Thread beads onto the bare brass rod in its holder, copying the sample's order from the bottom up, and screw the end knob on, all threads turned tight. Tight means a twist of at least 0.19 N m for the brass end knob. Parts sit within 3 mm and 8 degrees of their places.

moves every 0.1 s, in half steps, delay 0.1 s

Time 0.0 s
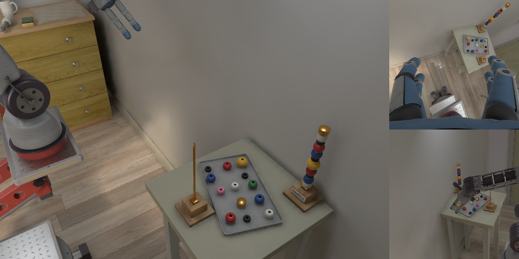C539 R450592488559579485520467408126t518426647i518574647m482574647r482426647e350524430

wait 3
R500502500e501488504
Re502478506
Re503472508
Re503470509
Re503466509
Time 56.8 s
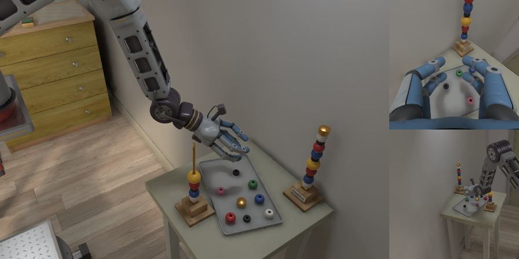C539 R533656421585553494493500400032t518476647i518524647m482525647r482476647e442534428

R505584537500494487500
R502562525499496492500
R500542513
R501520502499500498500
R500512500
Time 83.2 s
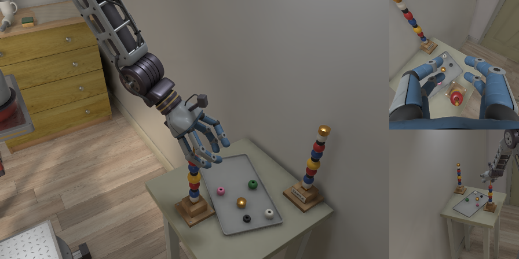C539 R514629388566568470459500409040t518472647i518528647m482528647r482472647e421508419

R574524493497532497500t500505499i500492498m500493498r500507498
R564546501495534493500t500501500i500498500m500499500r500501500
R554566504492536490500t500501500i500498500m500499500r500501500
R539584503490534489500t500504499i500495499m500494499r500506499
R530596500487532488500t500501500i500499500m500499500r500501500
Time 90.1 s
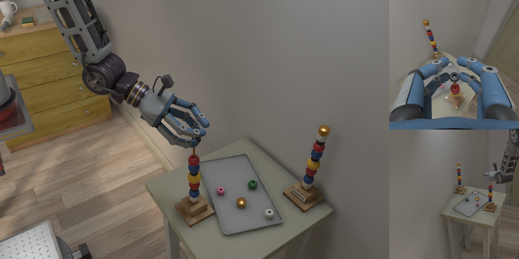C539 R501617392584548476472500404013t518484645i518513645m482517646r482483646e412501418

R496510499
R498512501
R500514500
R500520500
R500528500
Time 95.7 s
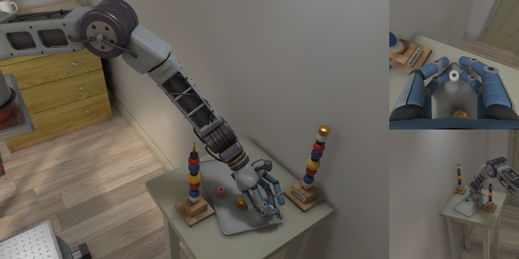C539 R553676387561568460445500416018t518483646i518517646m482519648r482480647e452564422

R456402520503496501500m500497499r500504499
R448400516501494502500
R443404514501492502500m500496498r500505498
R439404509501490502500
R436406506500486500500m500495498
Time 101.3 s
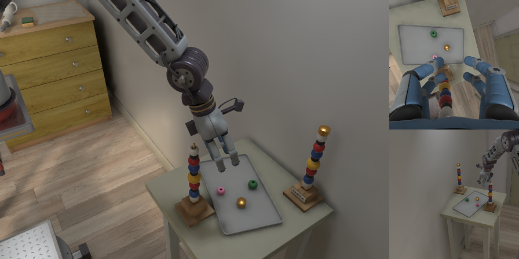C539 R519640392531595493531482407038t518473646i518527646m482527646r482474646e430520416

R547600500496434536500
R539604501499438528500
R532602501501448521500
R526594501503458514500
R516572503501472508500
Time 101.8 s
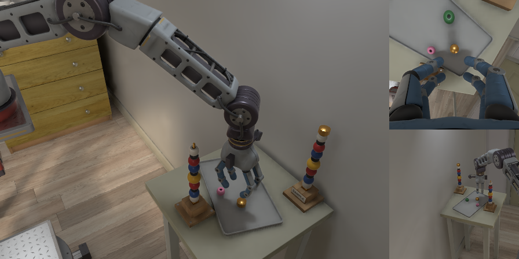C539 R530665393504600499579497439038t518473646i518527646m482527646r482474646e448556413

R507546502501486502500
R504522501
hold
hold
R500498500500500500500
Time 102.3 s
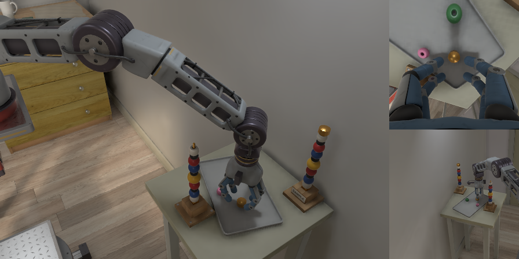C539 R532677393500600500586500450038t518473646i518527646m482527646r482474646e451570413

hold
hold
R499510498500498500500
R499522496500494500500
R498532494500492500500
R499532496500494500500
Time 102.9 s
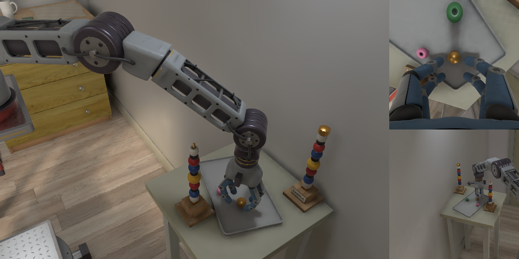C539 R532679393500600500587500451038t518473646i518527646m482527646r482474646e451572413

R499528498500496500500
R500518500t500501500i500499500m500499500r500501500
R500512500t500505500i500495500m500495500r500505500
R500506500t500508500i500492500m500492500r500508500
R500502500t500505500i500495500m500496500r500504500
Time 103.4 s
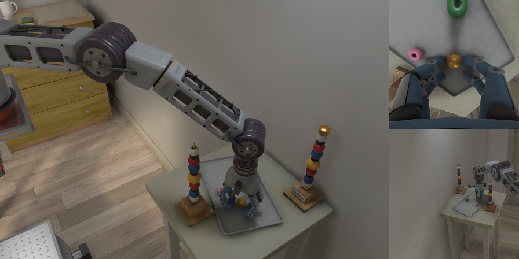C539 R532685392500600500589500454035t518475646i518526646m482525646r482475646e452577412

Rt500505500i500495500m500495500r500504500
Rt500502499i500497499m500498499
Rt500507498i500489497m500490497r500510497
Rt500511496i500482493m500484494r500516494
Rt500513495i500480492m500484494r500516493
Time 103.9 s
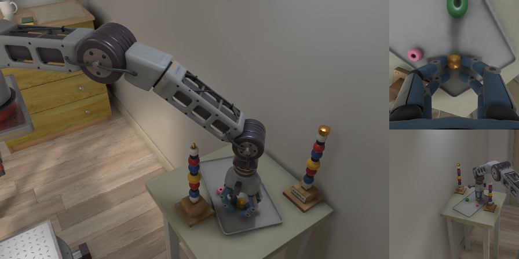C539 R532685392500600500589500454023t518481646i518520646m482514645r482486645e452577412

R500496500t500515494i500480492m500488495r500512495
R500484500500494500500m500493498
R498468501500486500500t500515495r500507498
R492448503500466500500
R487434507500446500500
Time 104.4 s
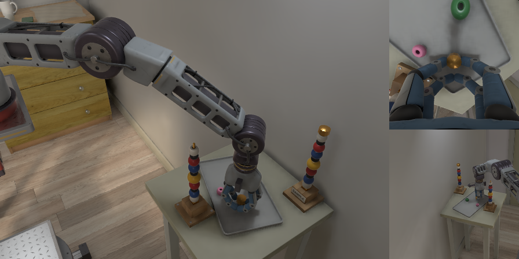C539 R531681392500600500592500461021t518482646i518519646m482506642r482494642e451574412

R484430508500430500500
R484436508503424501500t500513495i500482494m500496498r500504498
R484442508503422501500t500512496i500484495m500497499r500503499
R484444510500422500500t500511496i500485495m500498499r500502499
R484444510500422500500t500510496i500485495m500499499r500501499
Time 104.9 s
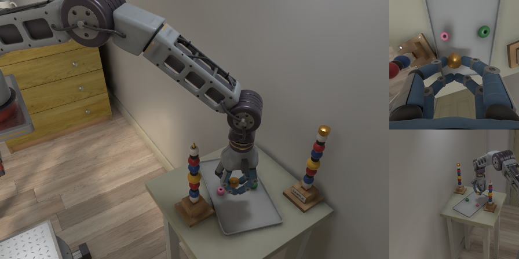C539 R527664394500600500597500524022t518482647i518520647m482506643r482494643e448556413

R484442510501422502500t500509497i500487496m500501500r500499500
R486442509501422502500t500508497
R485440512503422501500t500509497i500486495m500499500r500501500
R485440512503422501500t500510496i500485494m500498499r500502499
R484440510500422500500i500484494m500497499r500503499
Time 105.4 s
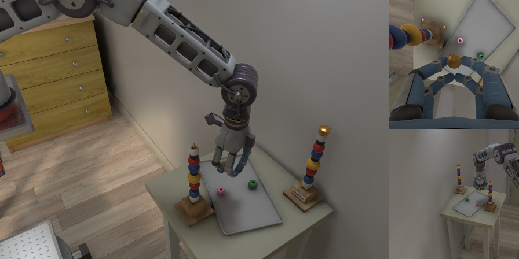C539 R523649397500600500559500581022t518482647i518520647m482507643r482493643e444542416

R484440510500422500500i500485495
R484438508503422501500i500484495
R481438507503420501500t500511496
R479440506500420500500
R474442505500422500500
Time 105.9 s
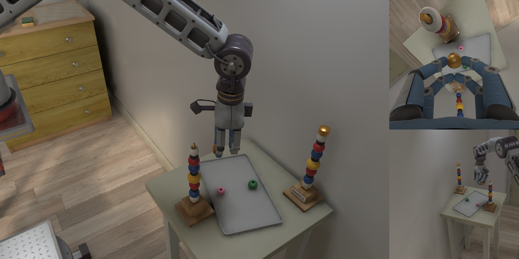C539 R519634399500600500492500600022t518482647i518520647m482507643r482493643e438530418

R471446502500422500500t500510497i500485495m500499500r500501500
R465448498503422501500
R463452496503422501500t500509497i500486496
R459462498500428500500t500508497i500488496m500501500r500499500
R459472498500436500500t500507498i500490497m500503501r500497501
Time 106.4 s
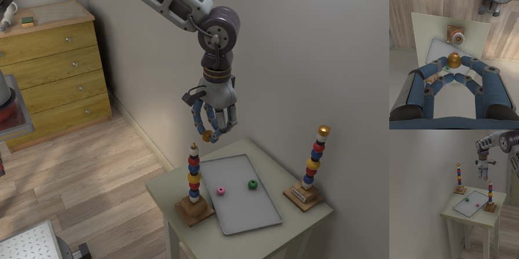C539 R510620399500600500430500571022t518482647i518520647m482507643r482493643e429517419

R463486498500454500500t500506498i500492497m500504501r500496501
R473498501500472500500t500505498m500504501r500496501
R484502502500488500500t500506498m500502501r500498501
Rt500508497i500488496m500498499r500502499
Rt500512496i500483494m500492497r500508497
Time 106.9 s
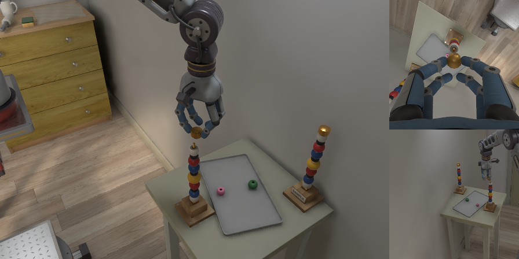C539 R503618399500600500412500548023t518481647i518520647m482511644r482489644e423510419

Rt500512495m500492496
Rt500513496i500482494m500493498r500507498
Rt500511496i500484494m500497499r500503499
Ri500485495m500499500r500501500
Rt500508497i500488496m500501500r500499500
R500500500500498500500t500506498i500491498m500504502r500496502
R497502497t500505498i500492498m500505502r500495502
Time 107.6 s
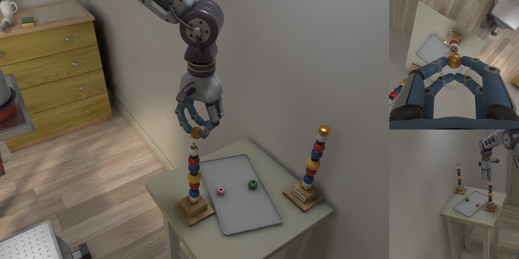C539 R503618399500600500412500548022t518482647i518520647m482508643r482493643e423510419

R495502493
R494502489i500492498
R494502489t500506498i500490497m500499500r500501500
R495504491t500509497i500487495m500496498r500504498
R498506494i500485495m500495498r500505498
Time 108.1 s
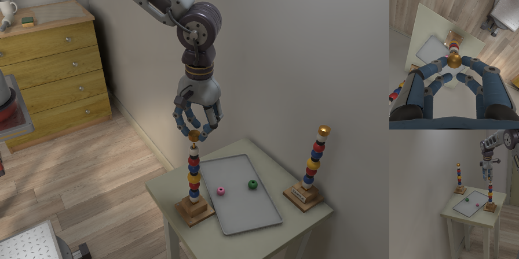C539 R502619397500600500412500547023t518482647i518520647m482511645r482489645e422510418

R499510496i500487495
R499512498i500487496m500499500r500501500
R500512500i500488496
R500510500t500508498i500489497m500501501r500499501
R500510500t500507498i500490497m500502501r500498501
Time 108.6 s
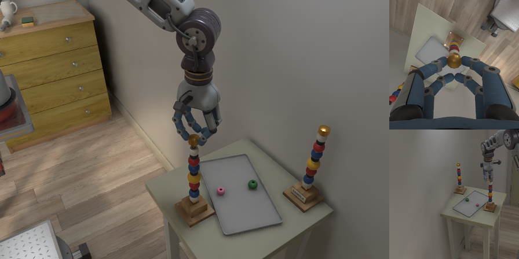C539 R501622397500600500412500547022t518481647i518520647m482508643r482492644e423511418

R500512500i500491497m500502501r500497501
R500512500t500505498i500492498m500504501r500496501
R500510500i500493498m500504501r500496501
R500500500t500504499i500494498m500504501r500496501
hold
